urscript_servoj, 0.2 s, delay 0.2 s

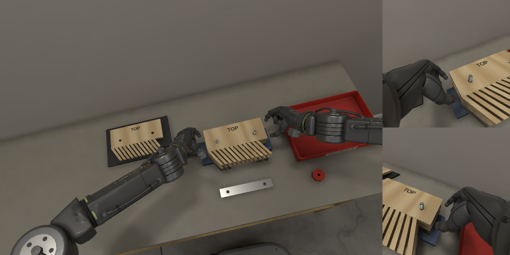R joints 107 48 -124 111 54 -30 96, 552 -115 97, 0 47 -88, 100 0 0, 27, tips 13 12 105, 13 67 105, 5 36 62, -8 34 56, -18 33 51. L joints 100 50 -114 113 51 -38 97, 547 109 96, 2 -47 -88, -100 -4 0, 27, tips 12 -12 105, 13 -66 105, 5 -36 62, -8 -34 56, -18 -33 50. Torso joints 673. Base. Camera 253 107 814, 44 3 -90, -17 -98 -11
servoj([1.8665, 0.8408, -2.1594, 1.9354, 0.9493, -0.5300, 1.6728]) # right
rq_move(169) # right
set_thumb([0.013, 0.012, 0.105]) # right
set_index([0.013, 0.067, 0.105]) # right
set_middle([0.005, 0.036, 0.062]) # right
set_ring([-0.008, 0.034, 0.056]) # right
set_little([-0.018, 0.033, 0.051]) # right
servoj([1.7412, 0.8751, -1.9970, 1.9711, 0.8969, -0.6568, 1.6884]) # left
rq_move(171) # left
set_thumb([0.012, -0.012, 0.105]) # left
set_index([0.013, -0.066, 0.105]) # left
set_middle([0.005, -0.036, 0.062]) # left
set_ring([-0.008, -0.034, 0.056]) # left
set_little([-0.018, -0.033, 0.050]) # left
set_torso([0.673])
set_base([0.000, 0.000, 0.0000])

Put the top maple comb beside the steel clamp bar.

servoj([1.8203, 0.8127, -2.1288, 1.9295, 0.8888, -0.5513, 1.7281]) # right
servoj([1.7228, 0.8372, -2.0018, 1.9622, 0.8458, -0.6620, 1.7486]) # left
set_thumb([0.013, -0.011, 0.105]) # left
set_index([0.013, -0.067, 0.105]) # left
set_little([-0.017, -0.033, 0.049]) # left
set_torso([0.674])
set_base([0.000, 0.000, 0.0003])
